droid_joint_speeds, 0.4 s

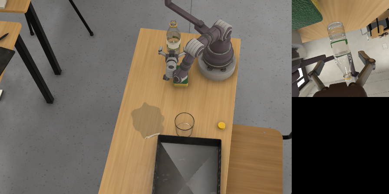R joints -11 63 -5 98 74 55 88, 138 -143 112, -63 -68 -38, 73 -68 0, 92. Camera 827 681 1546, -27 -43 -86, -78 62 -6

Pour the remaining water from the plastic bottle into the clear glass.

[0.17, -0.11, -0.02, 0.36, -0.31, -0.25, 0.31, 0.00]
